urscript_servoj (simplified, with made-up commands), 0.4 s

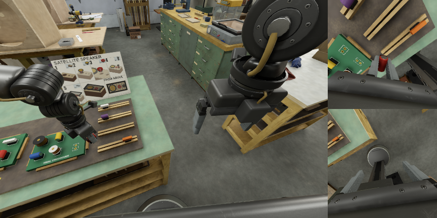R joints 139 29 -82 143 -66 49 -141, 277 -154 344, 0 0 -100, 0 -100 0, 110. L joints 112 43 -117 132 -70 4 -45, 405 284 111, 0 0 -100, -65 -76 0, 20. Torso joints 811. Base. Camera 129 -6 585, 66 -5 -75, -8 -100 0
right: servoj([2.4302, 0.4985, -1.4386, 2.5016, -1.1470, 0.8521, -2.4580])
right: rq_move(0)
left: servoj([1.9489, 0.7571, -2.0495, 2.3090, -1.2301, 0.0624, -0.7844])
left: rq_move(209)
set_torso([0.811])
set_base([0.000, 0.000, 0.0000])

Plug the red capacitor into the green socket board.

right: servoj([2.4304, 0.4971, -1.4383, 2.5017, -1.1465, 0.8519, -2.4565])
left: servoj([1.9773, 0.8773, -2.0903, 2.2785, -1.2540, 0.0677, -0.6058])
left: rq_move(255)
set_base([0.000, 0.000, -0.0005])
